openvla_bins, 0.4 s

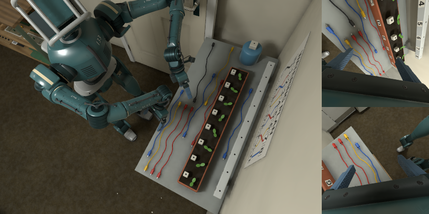R -44 70 1144, -28 63 72, -60 -70 38, 110. L 123 -85 1105, 35 71 62, 26 56 -79, 110. Base. Camera 2026, -13 -38 -92

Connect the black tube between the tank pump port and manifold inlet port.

128 128 128 128 128 128 255 143 97 181 190 119 82 255 128 128 128
